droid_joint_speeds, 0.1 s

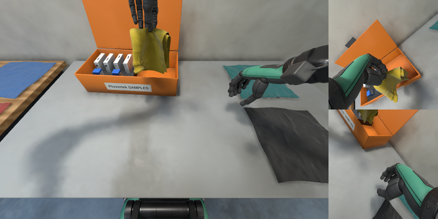R joints 100 91 -75 136 82 -64 27, 448 -249 98, -2 0 -100, 93 37 -1, 29, tips 15 25 124, 21 69 125, 4 69 125, -13 69 122, -27 72 109. L joints 116 27 -69 94 68 -98 57, 573 40 258, 0 2 -100, -100 8 0, 0, tips 16 -46 122, 23 -58 125, 3 -56 124, -13 -52 122, -27 -55 110. Torso joints 142. Base. Head 0 38. Camera 197 0 368, 60 0 -80, 0 -100 0

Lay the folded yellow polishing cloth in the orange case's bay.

[0.00, 0.00, 0.00, 0.00, 0.00, 0.00, 0.00, 0.70, 0.000, 0.000, 0.000, 0.000, 0.000, 0.000, 0.000, 0.000, 0.000, 0.000, 0.000, 0.000, 0.000, 0.000, 0.000, -0.02, -0.07, -0.02, -0.24, -0.06, 0.10, -0.16, 1.00, 0.000, 0.000, 0.000, 0.000, 0.000, 0.000, 0.000, 0.000, 0.000, 0.000, 0.000, 0.000, 0.000, 0.000, 0.000, 0.000, 0.000, 0.000, 0.00, 0.00, 0.00]
